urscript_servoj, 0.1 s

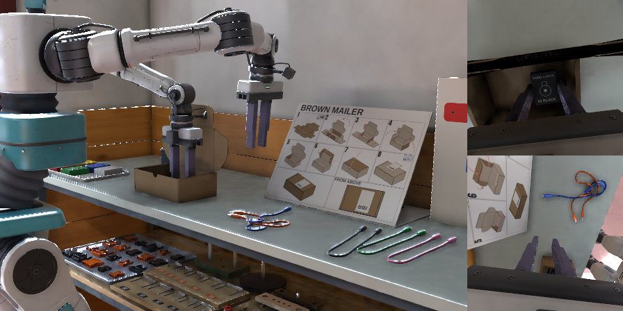R joints 102 40 -104 76 -75 84 -56, 551 -252 171, -1 8 -100, -100 -1 1, 32. L joints 92 0 -113 73 -81 69 -110, 468 -39 35, 0 0 -100, -1 -100 0, 55. Torso joints 353. Base. Camera -577 -1350 393, 68 72 -16, 72 -69 0
servoj([1.7828, 0.7024, -1.8202, 1.3285, -1.3128, 1.4636, -0.9835]) # right
rq_move(191) # right
servoj([1.5981, -0.0027, -1.9656, 1.2741, -1.4173, 1.2000, -1.9128]) # left
rq_move(146) # left
set_torso([0.353])
set_base([0.000, 0.000, 0.0000])

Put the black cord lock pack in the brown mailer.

servoj([1.7824, 0.7024, -1.8200, 1.3276, -1.3124, 1.4635, -0.9840]) # right
servoj([1.5740, -0.0091, -1.9790, 1.2609, -1.4349, 1.1796, -1.9129]) # left
rq_move(153) # left
